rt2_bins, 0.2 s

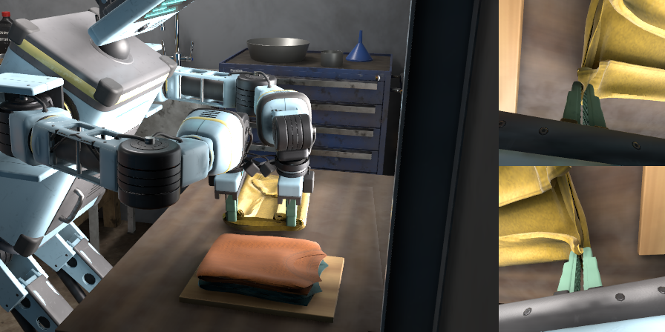R 415 -41 47, -2 21 -98, 8 -98 -21, 6. L 543 -31 47, -1 21 -98, -9 97 21, 5. Base. Camera 745 -1215 575, -23 92 -32, 97 25 1

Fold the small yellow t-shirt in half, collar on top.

0 128 134 141 124 129 128 238 128 134 141 124 128 127 240 128 128 128
